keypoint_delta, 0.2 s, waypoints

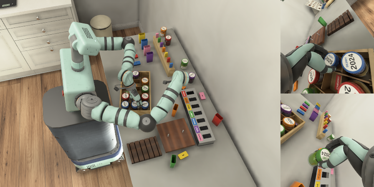R 216 1122 838, 0 100 0, 19 0 98, 39, tips 13 9 104, 18 61 105, 3 60 105. L -26 1232 766, -1 100 -1, -71 0 71, 38, tips 14 -13 105, 18 -66 105, 3 -63 105. Base. Camera 2158, 0 82 57, 100 0 0

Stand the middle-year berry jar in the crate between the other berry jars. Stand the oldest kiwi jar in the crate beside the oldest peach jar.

R500499500503501514497501485t501522496i499486497m500492498 L500498499511499490490499511t502479496i499513498m500508498 B500500500
